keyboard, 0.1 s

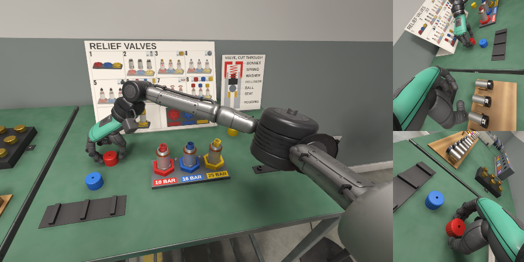R -224 411 374, 0 100 0, -98 0 -20, 38, tips 15 19 124, 24 72 126, 6 73 125, -10 40 66, -21 39 60. L -503 281 200, 0 100 0, -62 0 -79, 13, tips 17 -27 107, 17 -67 108, 6 -43 74, -10 -41 66, -22 -40 59. Base. Head -22 31. Camera 433, 4 63 78, 100 -6 0

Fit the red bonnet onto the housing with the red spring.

R> x8 thumb 0 1 0 index 0 -2 0 middle 0 -2 0
